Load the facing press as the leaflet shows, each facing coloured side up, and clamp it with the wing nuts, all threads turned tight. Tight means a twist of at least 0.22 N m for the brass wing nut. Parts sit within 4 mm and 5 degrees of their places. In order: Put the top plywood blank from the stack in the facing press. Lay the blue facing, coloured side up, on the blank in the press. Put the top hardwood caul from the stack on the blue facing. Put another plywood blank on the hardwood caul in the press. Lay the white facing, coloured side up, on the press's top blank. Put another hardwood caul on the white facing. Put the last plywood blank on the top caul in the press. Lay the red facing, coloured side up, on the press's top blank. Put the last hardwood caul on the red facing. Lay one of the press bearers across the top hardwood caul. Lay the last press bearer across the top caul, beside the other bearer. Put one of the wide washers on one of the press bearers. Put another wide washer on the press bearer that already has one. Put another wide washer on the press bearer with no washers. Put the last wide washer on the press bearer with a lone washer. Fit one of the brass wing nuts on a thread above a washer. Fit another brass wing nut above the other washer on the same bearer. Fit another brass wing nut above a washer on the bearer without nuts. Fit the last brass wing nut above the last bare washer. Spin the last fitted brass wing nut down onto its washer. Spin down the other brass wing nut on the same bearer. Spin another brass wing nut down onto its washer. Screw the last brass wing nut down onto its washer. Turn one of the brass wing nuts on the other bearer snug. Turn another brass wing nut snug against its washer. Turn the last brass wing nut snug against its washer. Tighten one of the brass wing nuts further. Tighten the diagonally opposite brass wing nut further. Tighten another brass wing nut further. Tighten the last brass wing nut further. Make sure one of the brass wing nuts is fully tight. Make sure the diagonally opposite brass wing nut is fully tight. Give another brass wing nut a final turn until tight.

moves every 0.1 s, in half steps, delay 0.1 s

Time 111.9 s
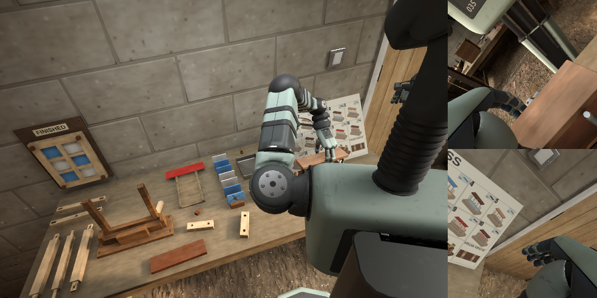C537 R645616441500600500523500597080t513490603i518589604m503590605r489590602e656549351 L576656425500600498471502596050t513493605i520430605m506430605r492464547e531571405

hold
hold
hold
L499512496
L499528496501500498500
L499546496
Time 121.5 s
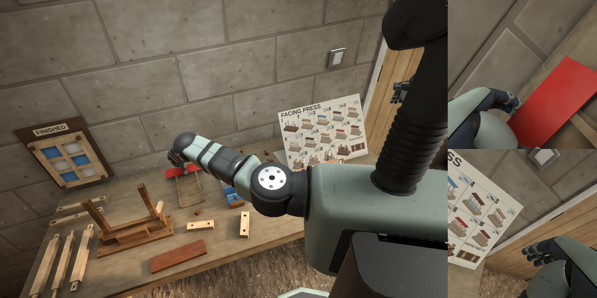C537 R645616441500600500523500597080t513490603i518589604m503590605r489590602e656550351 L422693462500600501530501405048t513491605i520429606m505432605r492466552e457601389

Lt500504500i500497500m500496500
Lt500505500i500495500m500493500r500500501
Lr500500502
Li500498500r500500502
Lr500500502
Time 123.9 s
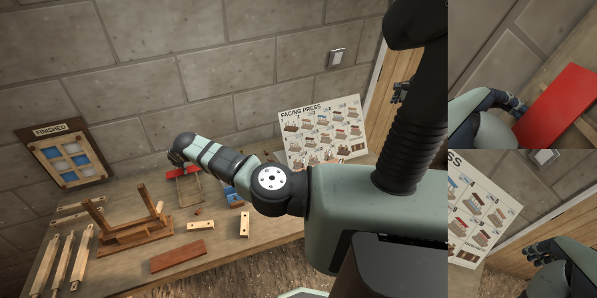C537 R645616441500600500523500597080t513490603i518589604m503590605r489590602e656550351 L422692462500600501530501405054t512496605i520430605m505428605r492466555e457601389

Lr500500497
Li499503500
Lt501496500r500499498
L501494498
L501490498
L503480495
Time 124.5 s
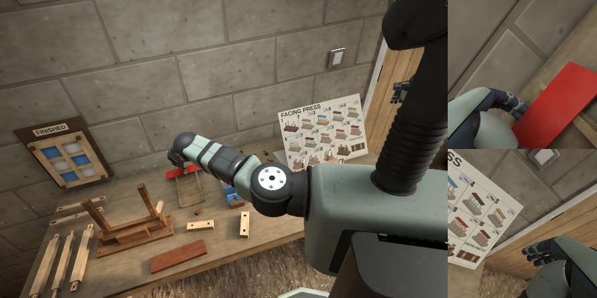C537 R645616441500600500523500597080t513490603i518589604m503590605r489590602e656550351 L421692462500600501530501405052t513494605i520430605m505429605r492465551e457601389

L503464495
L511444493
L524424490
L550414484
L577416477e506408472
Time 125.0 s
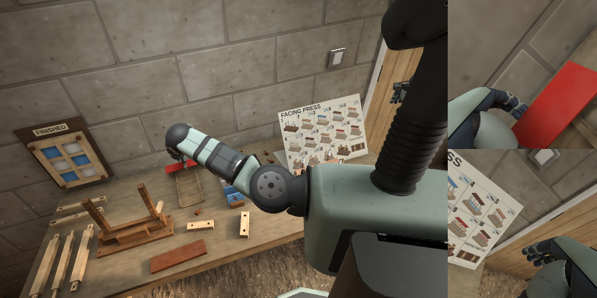C537 R645616441500600500523500597080t513490603i518589604m503590605r489590602e656550351 L425680461500600501530501405052t513494605i520430605m505429605r492465551e455591385

L598424472e517408475
L611438467
L619454465
L621466465
L623474466t499496500
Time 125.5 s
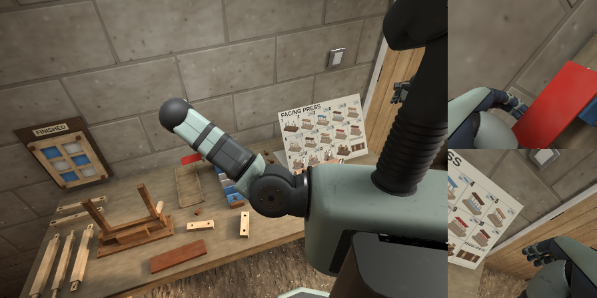C537 R645616441500600500523500597080t513490603i518589604m503590605r489590602e656550351 L453664455500600501530501405052t513494605i520430605m505429605r492465551e459568378

L625476466500498498500
L625478466e545464518
L625478466e553466524
L625480466e569466531
L625480466e587464535
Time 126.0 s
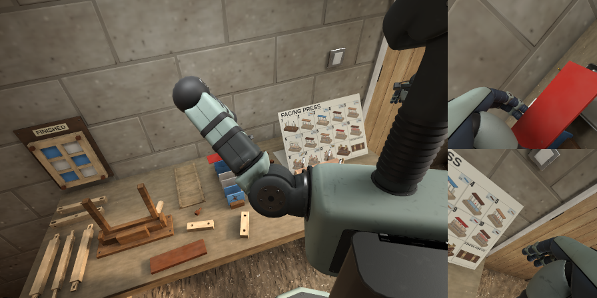C537 R645616441500600500523500597080t513490603i518589604m503590605r489590602e656549351 L486658447501600502530501405052t512494605i520430605m505429605r492465551e470557381

L623480464e596466532
L623478466e598472530
L623478466500498500500e605478524
L622480466
L621480465
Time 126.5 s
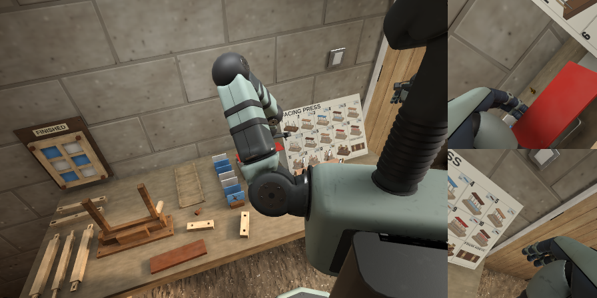C537 R645616441500600500523500597080t513490603i518589604m503590605r489590602e656549351 L519653439500600502531502405052t512494605i520430605m505429605r492465551e495548388

L623478466
L623480466
L622482466
L620486467
L620490467
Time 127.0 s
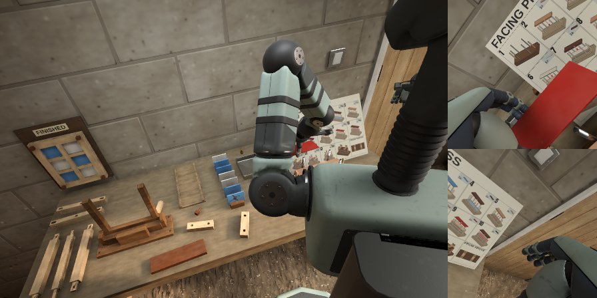C537 R645616441500600500523500597080t513490603i518589604m503590605r489590602e656550351 L552648431501600502531502405052t512494605i520430605m505429605r492465551e525544385

L608498470
L589506476
L560516483
L529526491
L505524497
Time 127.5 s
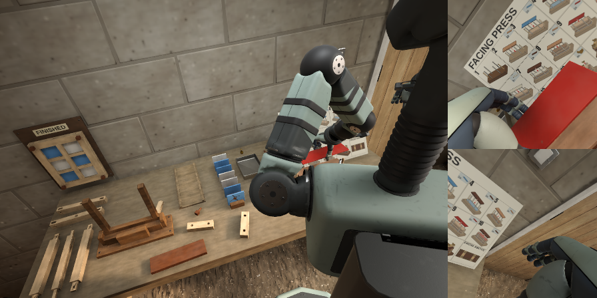C537 R645616441500600500523500597080t513490603i518589604m503590605r489590602e656550351 L576650425501600502531501405052t512494605i520430605m505429605r492465551e545548380

L498512499
L496502499
hold
hold
hold
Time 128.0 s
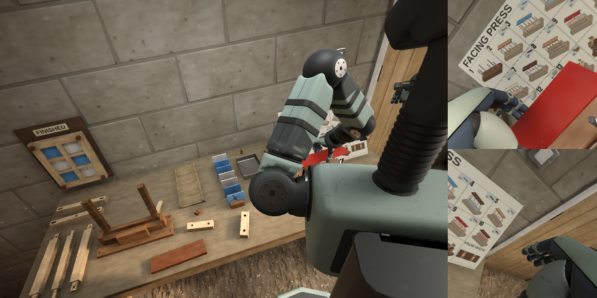C537 R645616441500600500523500597080t513490603i518589604m503590605r489590602e656550351 L576652425501600502531501405052t512494605i520430605m505429605r492465551e547551381

hold
L494500501
L492500500t501496500m500503499
L494500499
hold
hold
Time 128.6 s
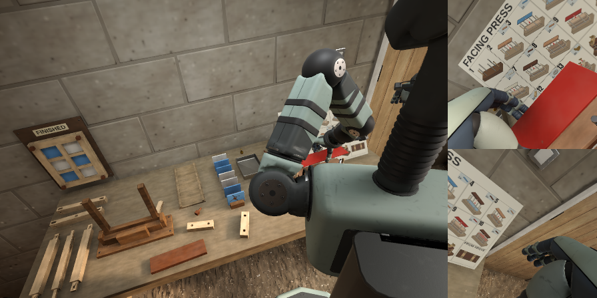C537 R645616441500600500523500597080t513490603i518589604m503590605r489590602e656550351 L575653426501600502531501405052t513494605i520430605m505430605r492465551e547551382

hold
L500504498501502498500
L500508498503504495500e495508514
L500510498e495512520
L498512499e496516519
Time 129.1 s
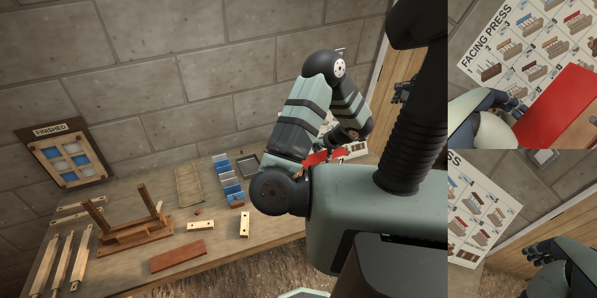C537 R645616441500600500523500597080t513490603i518589604m503590605r489590602e656550351 L576653426503600503529502404052t513494605i520430605m505430605r492465551e547551383

L498512499e498516519
L500512498e498516519
L498512499
L498514499
hold
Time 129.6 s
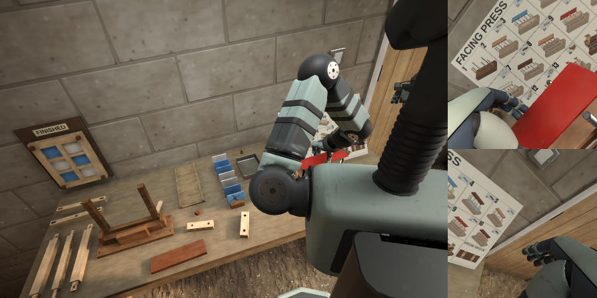C537 R645616441500600500523500597080t513490603i518589604m503590605r489590602e656550351 L576657426503600503529502404052t513494605i520430605m505430605r492465551e546555387

hold
hold
L498510499500502500500
L498524499e501524522
L498536499e500540535
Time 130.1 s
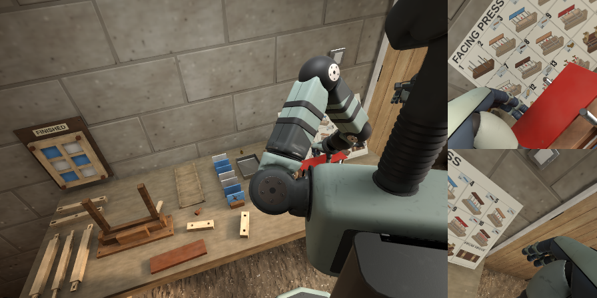C537 R645616441500600500523500597080t513490603i518589604m503590605r489590602e656550351 L576660426503600503528502404052t513494605i520430605m505430605r492465551e547556388

L498542500t499495500m500502500e501548539
L498538500e501542531
L498526499e503532520
L497512497e501518512
hold
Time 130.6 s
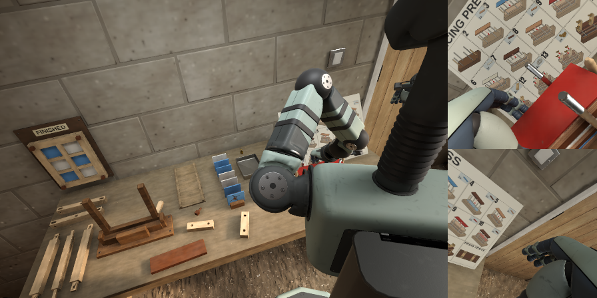C537 R645616441500600500523500597080t513490603i518589604m503590605r489590602e656550351 L576669426503600503528502404052t512494604i520430605m505430605r492465551e547566395

hold
L498500499
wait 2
Lt500498500i500501500m500501500
L498498499t501500500i500500501m500501500
Lt500501500i500499500m500499500
L498496499t500501500
L498480499t500501500i500499499m500498500
L497460497t500501500i500498500m500498500
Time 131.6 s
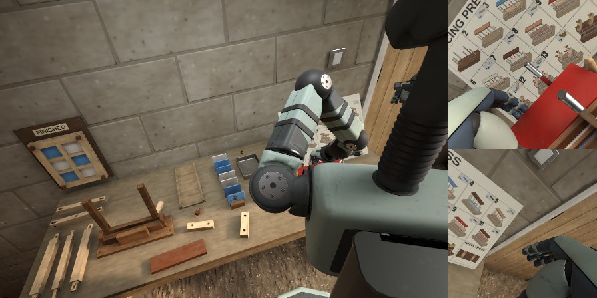C537 R645616441500600500523500597080t513490603i518589604m503590605r489590602e656549351 L576669426503600503528502404054t512496604i520429605m505429605r492465551e547566396

L495436497t500505500i500494500m500494500r500500501
L489420497t500503500i500494500r500501502
L470416497500494500500r500501503
L448422498498484500500
L421434498498474500500r500500502
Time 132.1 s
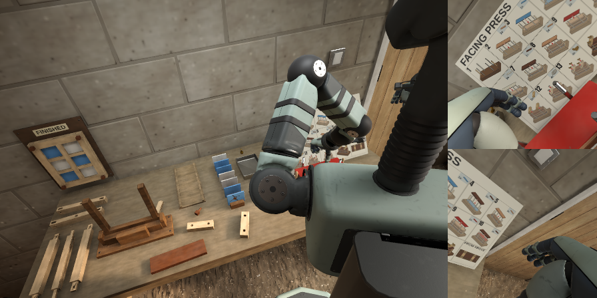C537 R645616441500600500523500597080t513490603i518589604m503590605r489590602e656549351 L573652426503600503530502405063t512499604i520423605m506423605r492466553e539554391

L399446498500468500500
L388462498500460500500r500500501e441464477
L387476499500454500500e450474479
L386484497500450500500e451486491
L388490496499448502500e451494500
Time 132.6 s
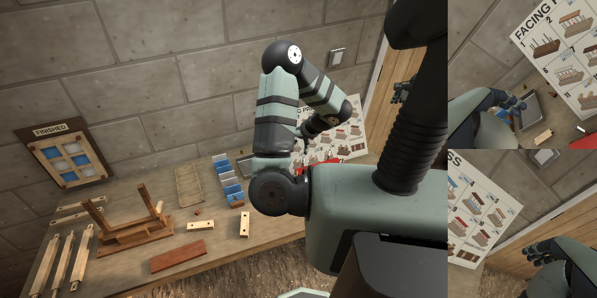C537 R645616441500600500523500597080t513490603i518589604m503590605r489590602e656550351 L548640425502600503558501419064t512499604i520422605m506423605r492466555e523544385

L390496496499446502500e465490492
L391498493500444500500e467492492
L394496489500442500500
L395498484498440500500
L398498477498440500500e466498496
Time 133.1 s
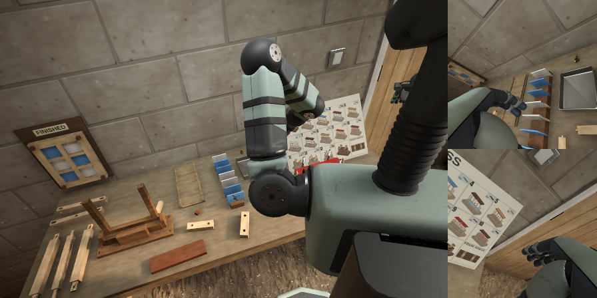C537 R645616441500600500523500597080t513490603i518589604m503590605r489590602e656550351 L519638424500600503590501457064t512499604i520422605m506423605r492466555e511541383

L401498473500438500500e467498492
L403498466500436500500e461500493
L406498461500436500500e467500490
L409498456500438500500e464498486
L414498449500438498500e455502486
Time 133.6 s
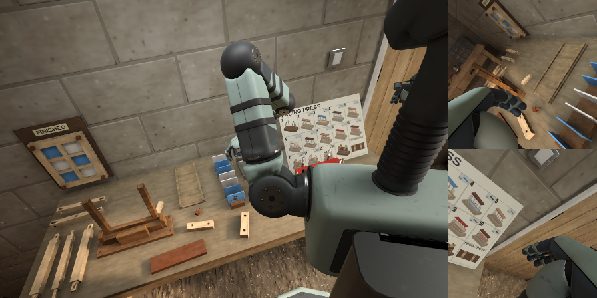C537 R645616441500600500523500597080t513490603i518589604m503590605r489590602e656550351 L493638416499600502599501513064t512499604i520422605m506423605r492466555e500541381

L417498444500436498500e463500482
L418498440498436500500e462502480
L422498434498438500500e464500478
L425498430500438500500e465498474
L430498424500438500500e461498468
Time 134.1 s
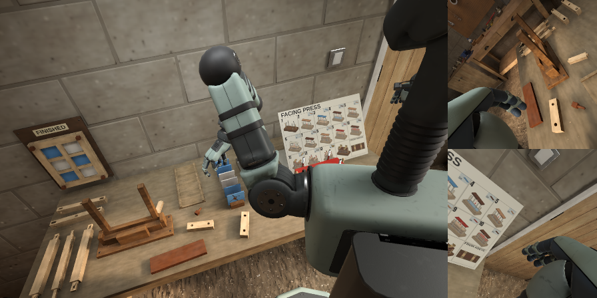C537 R645616441500600500523500597080t513490603i518589604m503590605r489590602e656550351 L471638401499600500575500566064t512499604i520422605m506423605r492466555e489541375

L433500419500440498500e472498470
L435502417500442498500e490492474
L434504415500442500500e500492484
L436514413498444500500e497500495
L438524414500448500500e487510507
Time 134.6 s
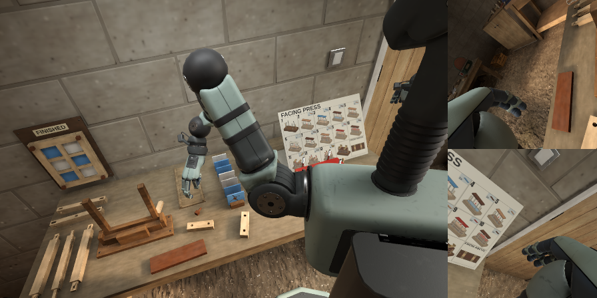C537 R645616441500600500523500597080t513490603i518589604m503590605r489590602e656550351 L453638380500600500530500596064t512499604i520422605m506423605r492466555e483539366

L441540418500452498500e476522518
L442556421500454498500e460536528
L451578432500458500500e450552539
L460592444500462500500e445566544
L472596460500470500500e447576546
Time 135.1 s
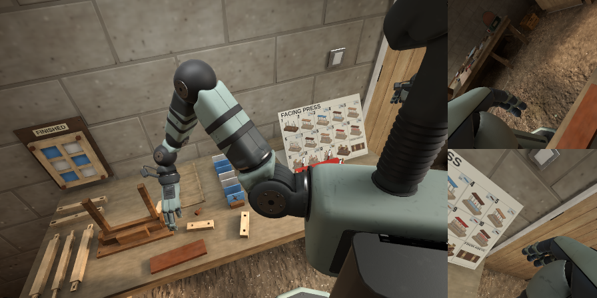C537 R645616441500600500523500597080t513490603i518589604m503590605r489590602e656550351 L438651359501600500486500599064t512499604i520422605m506423605r492466555e474547371

L481596472500480500500e446576534
L490592484500490502500e447572517
L496586491e452566507
L499566496
L501546498
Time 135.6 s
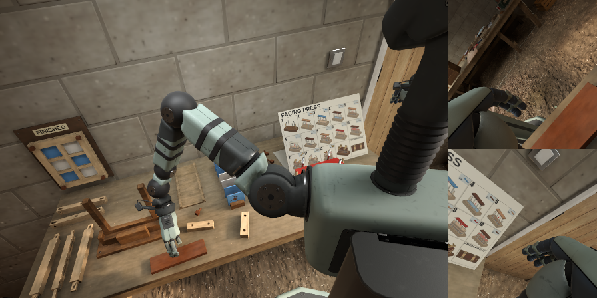C537 R645616441500600500523500597080t513490603i518589604m503590605r489590602e656550351 L432676352500600500469500595064t512499604i520422605m506423605r492466555e460566378

L501522498
L501506498
hold
hold
hold
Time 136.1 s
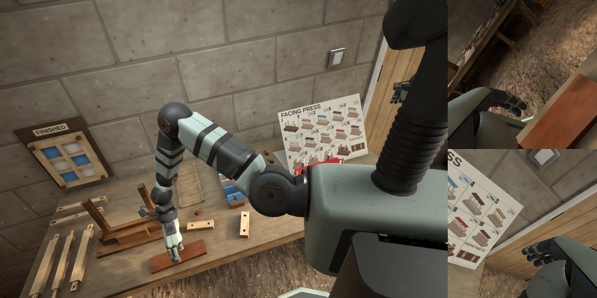C537 R645616441500600500523500597080t513490603i518589604m503590605r489590602e656550351 L432683352500600500470500595064t512499604i520422605m506423605r492466555e457571378

hold
L504498499
hold
L503498497
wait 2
L501498498
L500506498
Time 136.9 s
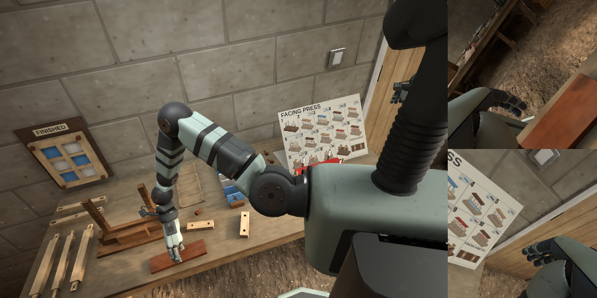C537 R645616441500600500523500597080t513490603i518589604m503590605r489590602e656550351 L433683352500600500470500595064t512499604i520422605m506423605r492466555e457571378

L496518499500498500500
L496532499500496500500
L498540499
L500540498
L500530498
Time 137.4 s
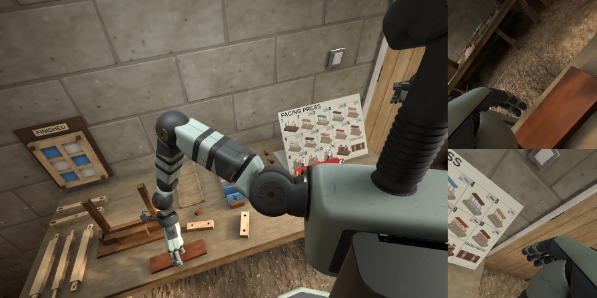C537 R644616441500600500523500597080t513490603i518589604m503590605r489590602e656550351 L432690352500600500468500595064t512499604i520422605m506423605r492466555e454576378

L501518498
hold
hold
hold
Lt500496500i500504500m500504500
Lt500495500i500506500m500505500
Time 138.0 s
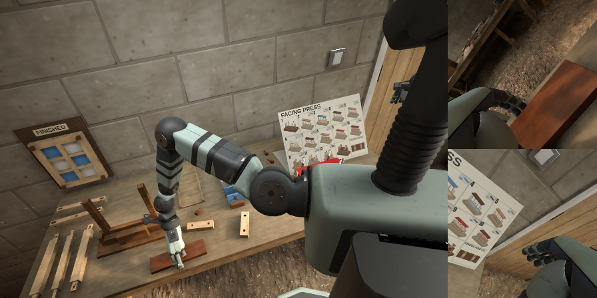C537 R645616441500600500523500597080t513490603i518589604m503590605r489590602e656550351 L432694352500600500468500595064t512499604i520422605m506423605r492466555e452581378

Lt500495500i500506500m500505500
Lt500495500i500506500m500505500
Lt500495500i500506500m500505500
Lt500501500i500501500m500505500
Lt501493500i500503500m500502500
Lt501484499i500506500m500505499r500500498
Lt501476497i499510499m500508498
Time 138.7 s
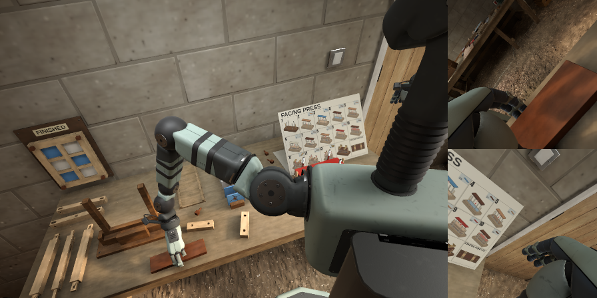C537 R645616441500600500523500597080t513490603i518589604m503590605r489590602e656550351 L432694352500600500468500595052t513494604i520430605m506430605r492466555e452581378

Lt501478497r500500497
Lt501478497i499512499m499511498
Lr500500498
Lr500500498
hold
Lr500500498
hold
Lr500499498e490502484
Le483502471
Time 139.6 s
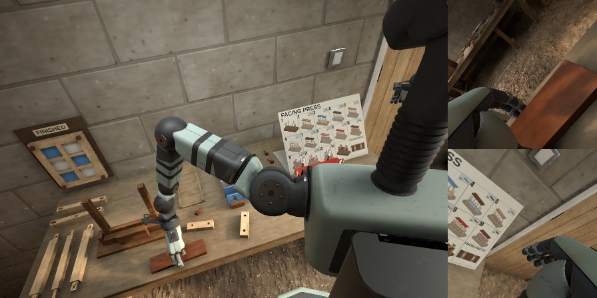C537 R645616441500600500523500597080t513490603i518589604m503590605r489590602e656550351 L432694352500600500468500595050t512492604i520430605m505430605r492466550e452581378

Le482504469
Lm500510498r500499499e485502473
L500486498e490494478
L501466498e503474487
L502438500
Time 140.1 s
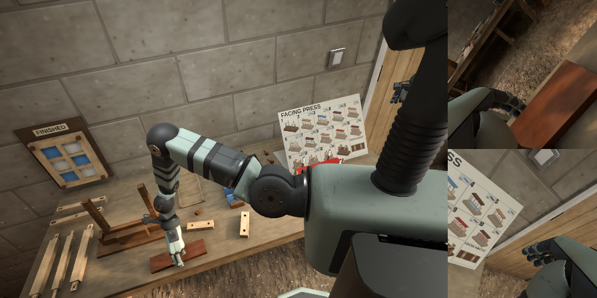C537 R644616441500600500523500597080t513490603i518589604m503590605r489590602e656550351 L432693352500600500468500595050t512492605i520430605m505430605r492465548e449580370

L504412499
L507390502
L512378507
L519374518
L525376527
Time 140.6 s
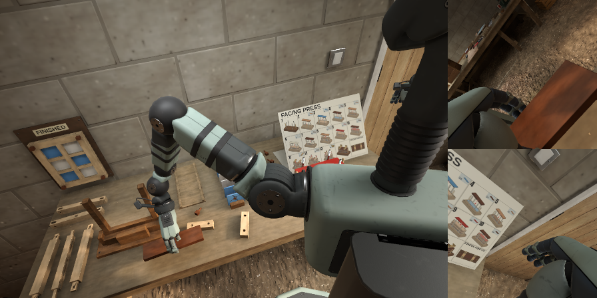C537 R645616441500600500523500597080t513490603i518589604m503590605r489590602e656550351 L433669353500600500468500595050t512492605i520430605m505430605r492465548e459560369

L534386539
L541400552
L553416565
L562432578
L571452588
